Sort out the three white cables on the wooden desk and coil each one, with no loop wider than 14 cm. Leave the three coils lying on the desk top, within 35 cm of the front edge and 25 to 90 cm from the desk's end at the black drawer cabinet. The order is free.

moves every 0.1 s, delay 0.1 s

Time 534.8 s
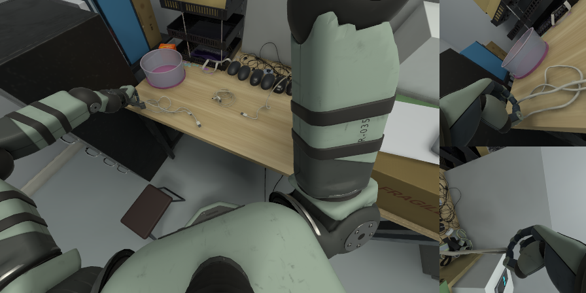C561 R590511362550586514520473594000t514533591i518544592m505538553r491536547e526511295 L410621372496596527515527405000t515469591i516458592m506462553r492464547e395557271

L506520507490500498500
L506519507490500498500
L506518506491500499500
L504510503495500499500
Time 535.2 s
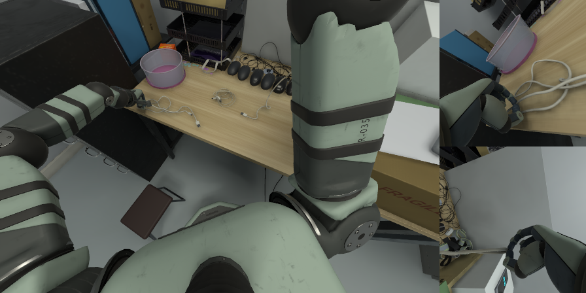C561 R590511362550586513520474594000t514533591i518544592m505538553r491536547e526511294 L412630375498599512515512402000t515469591i516458592m506462553r492464547e403560279

L502503500498500500500
hold
hold
R500499499
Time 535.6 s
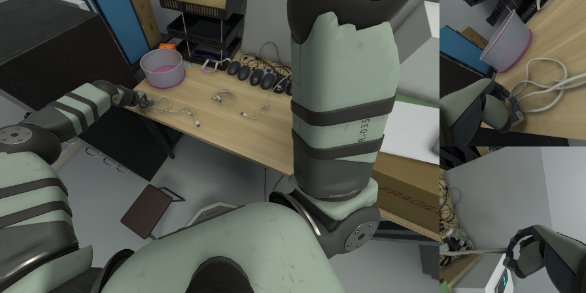C561 R590511362550586513520474594000t514533591i518544592m505538553r491536547e526511294 L413632375498600508515509402000t515469591i516458592m506462553r492464547e407561282

hold
hold
hold
hold
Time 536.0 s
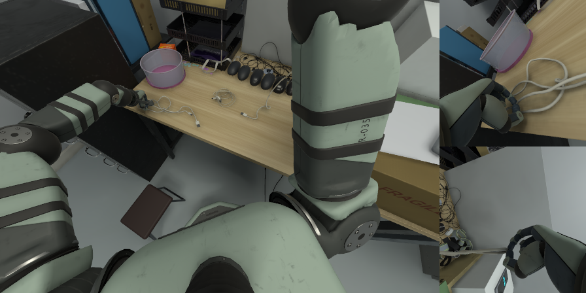C561 R590511362550586513520474594000t514533591i518544592m505538553r491536547e526511294 L413632375498600508515509402000t515469591i516458592m506462553r492464547e407561282

R498498498
R488488497501501500500 Lt501488494i502510493m500500501
R476477496501503500500e498492485 Lt499504502i499494501m500501504r500501504
R470472495501503499500e499489481 Lt498520504i497476504m500500505r500500505
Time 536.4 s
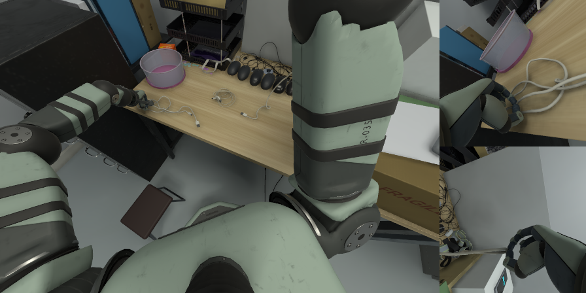C561 R585507362550586513522473594000t514533591i518544592m505538553r491536547e526509291 L413632375498600508515509402000t515469591i516457592m506463554r492464548e407561281

R469471494502503499500 Lt498525504i497472504m500502507r500502507
R470474495 Lt498522502i497474502m500500505r500502506
R471476497501502500500 Li499487500m500500505r500501503
R471477497501503500500t501509495i499493495 Lt500507499r500501502
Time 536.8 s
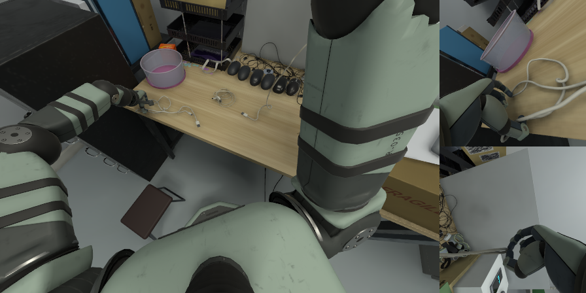C561 R573496361551585513525471592000t514533591i518544592m505538553r491536547e529505285 L413632376498600509515509402034t512492595i513428596m506463561r492466555e407561282

R469477496502502499500t501508496i499493496 Lt500505500
R469477494505498499500t502509495i500492495 Lt501505500
R469477494507493499500t502508496i501493496
R468478494508490498500e498498493
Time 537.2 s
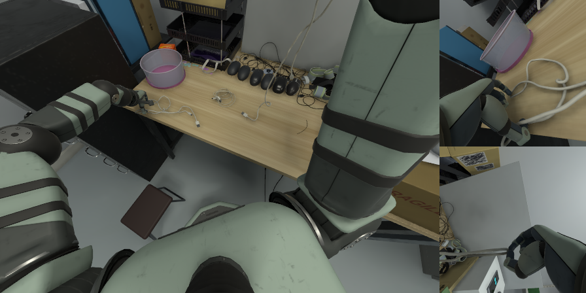C561 R559486359552583520522464591000t513533591i516544592m505538553r491536547e532502281 L413632376498600508515509402038t512495594i513427596m506463563r492467556e407561282

R468479495508490498500
R469481496508491498500 L500497499
R468482496508490499500 L500494499
R468484496508490499500 L500492499t500500501
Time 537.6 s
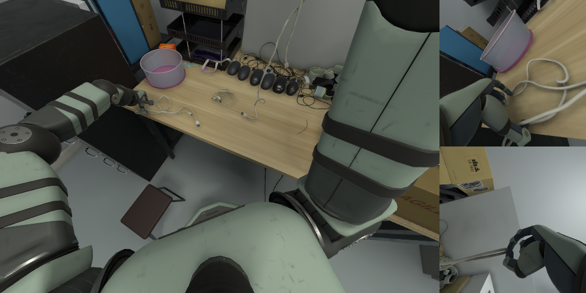C561 R545477358550578537508453588000t515533591i518544592m505538553r491536547e530502277 L413631375498600508515508402040t513497594i513427596m506463563r492467556e407561282

R469487496507491499500e490501496 L501490499t500498500
R470491496506491500500e493501498 L501490499t500497500
R469492497505490501500e496501498 L502489499
R467493498504490501500 L503488498501501500500
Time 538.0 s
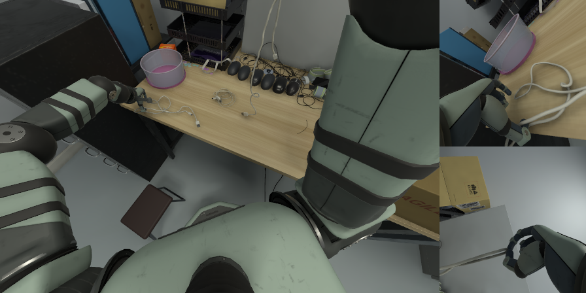C561 R531472358544574551495445584000t515533591i518544592m505538553r491536547e527502275 L413627375498600509515509402038t513495595i513427596m506463563r492467556e407559281

R466493498503490501500e501501503 L503485497e496497496
R465494498503490501500e505501509 L504483497502502500500
R464494498504490501500e506502512 L507482497502502500500
R465495499504490502500e503503512 L509481496502502500500
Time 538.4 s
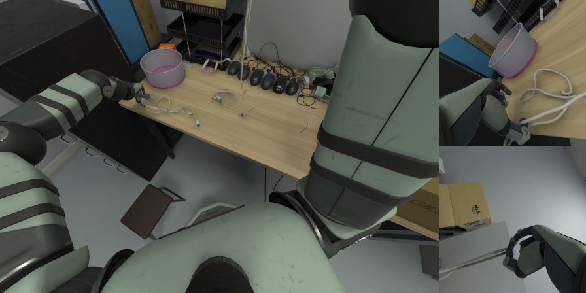C561 R515470358536571560484441579000t515533591i518544592m505538553r491536547e528502277 L415620375499599511513511401037t513494595i513427596m506463563r492467556e405556279

R467495498503490502500e498503508 L510482496502502500500
R470496498503490501500 L510486496
R472496498504490501500 L511489495501501500500
R477497499504490502500 L512493495501502500500
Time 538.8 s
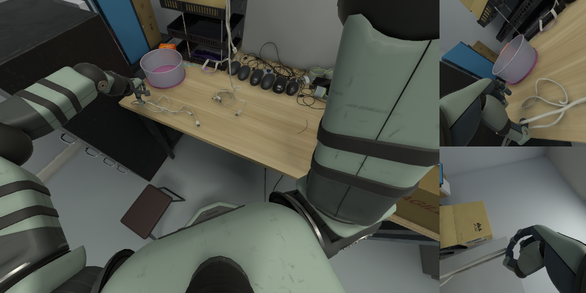C561 R501468358525569568474437573000t515533591i518544592m505538553r491536547e527503279 L419614373499599513511513401037t513494595i513427596m506463563r492467556e404552277

R481498499504490502500 L513494495501503501500
R488498499504490502500 L515495495501503500500
R494499499502491501500 L516496494501503500500
R499502499498497501500 L518497494500503500500
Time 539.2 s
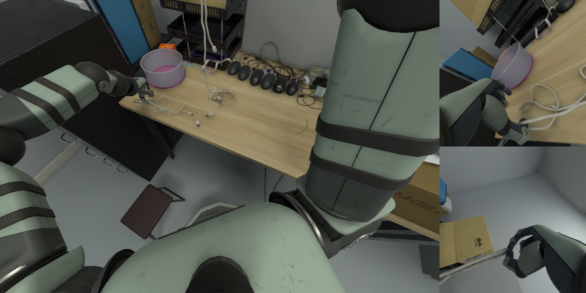C561 R495467359514566574465433566000t515533591i518544592m505538553r491536547e530504282 L425613371499599515507515401037t513494595i513427596m506463563r492467556e404550276

R500507499494502501500 L519497493500503500500
R500515498491504500500 L520496493501503500500
R501522499490505499500e493502502 L520496492501503500500
R503525500490505499500e499504510 L523497493500503500500
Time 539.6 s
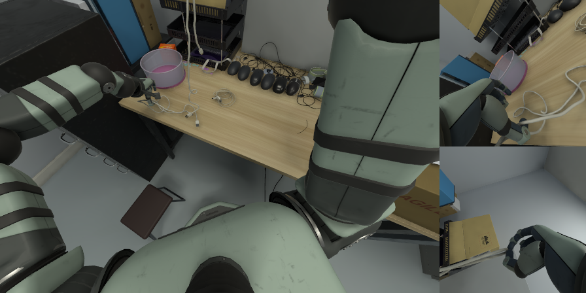C561 R495473358517574565469441574000t515533591i518544592m505538553r491536547e526504280 L433611369500599516502516401037t513494595i513427596m506463563r492467556e405549277

R504527501490505500500e500505512 L524498493500503500500
R505527500490505500500e498504508 L524498492
R505525499491506500500e495503503 L524497492501502500500
R508522499490508499500e494502501 L524497492501503500500
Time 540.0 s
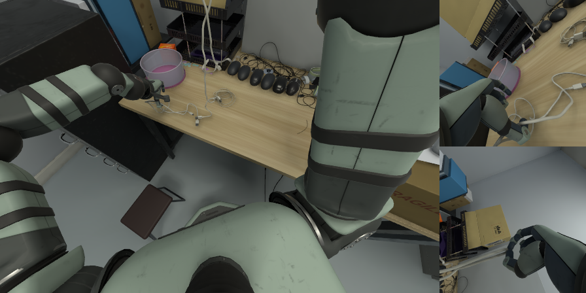C561 R496484359521582553475452584000t515533591i518544592m505538553r491536547e526505282 L443611366500599516499516401037t513494595i513427596m506463563r492467556e406547277

R513521500488509498500e497502502 L524498492500503500500
R522521501487510498500e504502507 L524499493500503500500
R531521501487510498500e508501509 L525499493501503500500
R538520502487510498500e510499506 L524498493501503500500
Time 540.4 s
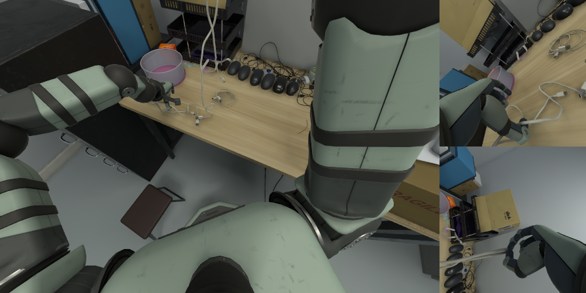C561 R505494359530590533487469594000t515533591i518544592m505538553r491536547e527505284 L453610363501599517494517402037t513494595i513427596m506463563r492467556e410546279

R541519502487510498500e511499505 L523498493500503500500
R543518502487510498500 L522499493500503500500
R543518502487510498500 L522500494500503500500
R541517502488511498500t501509495 L521500495500503500500
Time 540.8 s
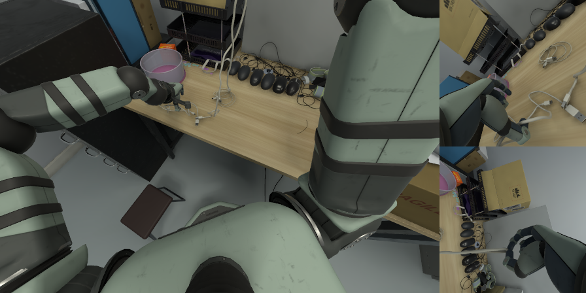C561 R523502360535593510501489599000t515533591i518544592m505538553r491536547e532504285 L463610360502599517490517402037t513494595i513427596m506463563r492467556e413545281

R539516503488510498500t501508495 L520500495500503500500
R535516502491507498500 L519500495500503500500
R533515502494504498500 L519501495500503500500
R532514501496503498500 L519501495499503500500
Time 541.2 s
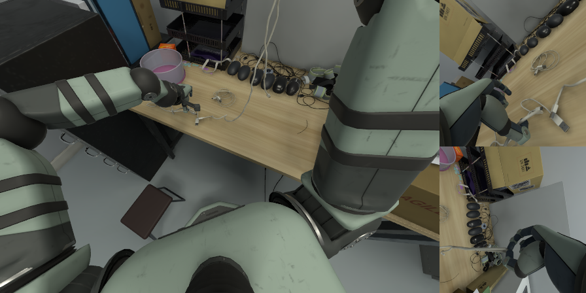C561 R538509361538592493512502599000t515533591i518544592m505538553r491536547e536505288 L471611359502599517486517403037t513494595i513427596m506463563r492467556e417545283

R531514501497503498500 L519501495499503500500
R531514501497503498500e499501502 L519502496500503500500e510505506
R530513502496503499500e495501500 L518503496500503500500
R529512501496503499500t501509495e495501501 L518504495499503500500
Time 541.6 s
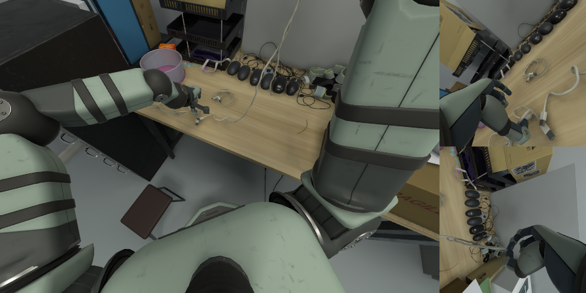C561 R552515362539591486516508598000t515533591i518544592m505538553r491536547e537505288 L479612357503599516481516403037t513494595i513427596m506463563r492467556e421546285

R529512501497503498500t501510494i499491494e496502504 L519503496499503500500
R530512502497503498500t501509495i499492495e498503506 L518504496500503500500
R530511502496503498500t501508495i499493496 L518504496500503500500
R529510502496503498500 L518504496
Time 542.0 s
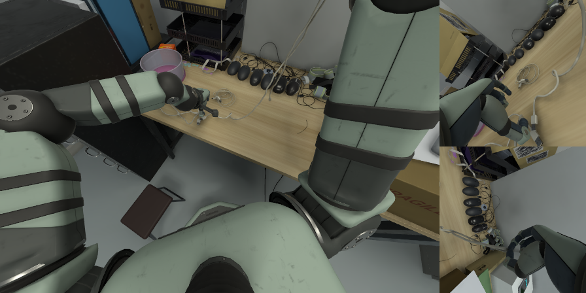C561 R564521363541589479521513597000t513533591i516544592m505538553r491536547e537506290 L487614356504599515477515404037t513494595i513427596m506463563r492467556e426546287

R529510502497504498500 L519505497499503500500
R528509502497503498500 L518505497499503500500
R525508502497503498500 L515505497500503500500
R515504500498502499500 L510503497
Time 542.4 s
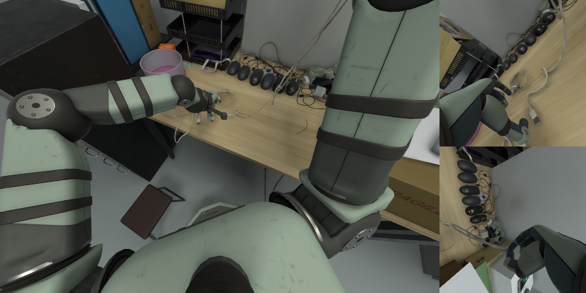C561 R576525364542587473526517595000t513533591i516544592m505538553r491536547e541508294 L494616355504599513473514405037t513494595i513427596m506463563r492467556e432548289

hold
hold
R498499498
hold
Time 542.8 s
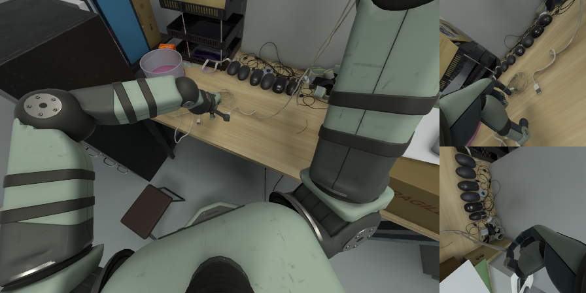C561 R578525364542586472526518595000t513533591i516544592m505538553r491536547e542508295 L495616355504599514473514405037t513494595i513427596m506463563r492467556e432548289

hold
hold
L499499499
hold
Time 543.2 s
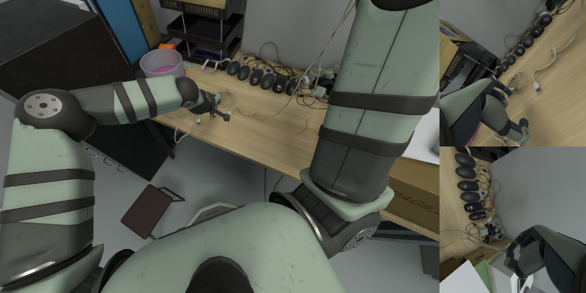C561 R578525364542586472526518595000t513533591i516544592m505538553r491536547e542508295 L495616355504599514472514405037t513494595i513427596m506463563r492467556e432548289

hold
hold
hold
hold
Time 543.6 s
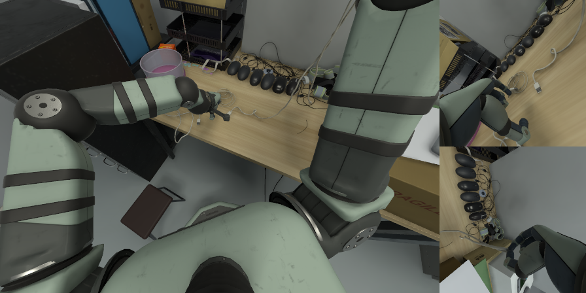C561 R578525364542586472526518595000t513533591i516544592m505538553r491536547e542508295 L495616355504599514472514405037t513494595i513427596m506463563r492467556e432548289

L499499498
hold
hold
hold
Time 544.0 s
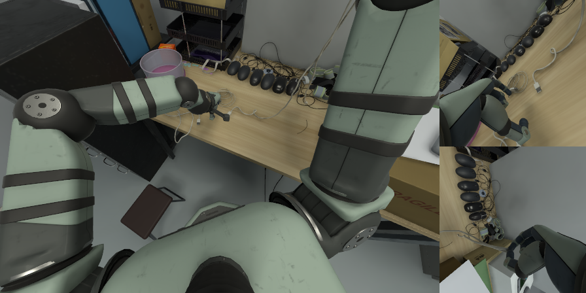C561 R578525364542586472526518595000t513533591i516544592m505538553r491536547e542508295 L495616355504599514473514405037t513494595i513427596m506463563r492467556e432548289

hold
hold
hold
hold
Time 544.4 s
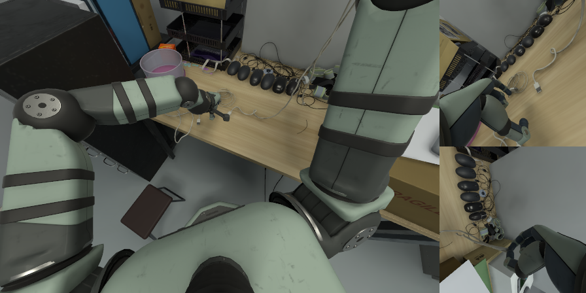C561 R578525364542586472526518595000t513533591i516544592m505538553r491536547e542508295 L495616355504599514473514405037t513494595i513427596m506463563r492467556e432548289

hold
hold
hold
hold
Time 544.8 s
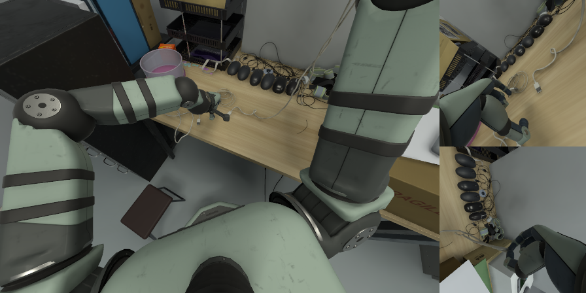C561 R578525364542586472526518595000t513533591i516544592m505538553r491536547e542508295 L495616355504599514472514405037t513494595i513427596m506463563r492467556e432548289

hold
hold
hold
hold
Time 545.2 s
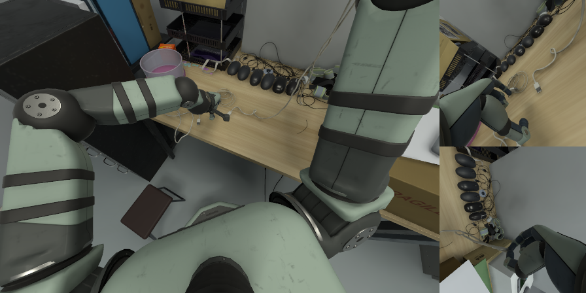C561 R578525364542586472526518595000t513533591i516544592m505538553r491536547e542508295 L495616355504599514472514405037t513494595i513427596m506463563r492467556e432548289

hold
hold
hold
hold
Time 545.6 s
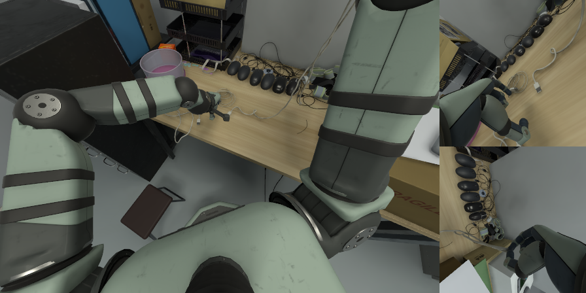C561 R578525364542586472526518595000t513533591i516544592m505538553r491536547e542508295 L495616355504599514472514405037t513494595i513427596m506463563r492467556e432548289

hold
hold
hold
hold
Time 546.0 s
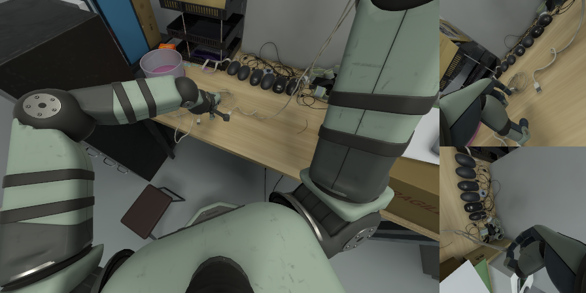C561 R578525364542586472526518595000t513533591i516544592m505538553r491536547e542508295 L495616355504599514472514405037t513494595i513427596m506463563r492467556e432548289

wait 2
Lt500501501i500499501
Lt500504506i499495506
Lt501510508i500489508
Lt501514508i500488507
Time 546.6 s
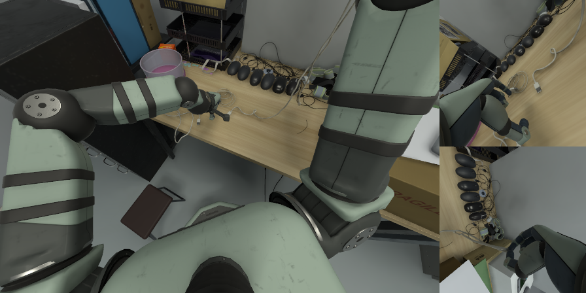C561 R578525364542586472526518595000t513533591i516544592m505538553r491536547e542508295 L495616355504599514472514405041t513497598i512423599m506463563r492467556e432548289

Lt502511504i501491503
Lt500506501i501496500
Lt499502500
hold
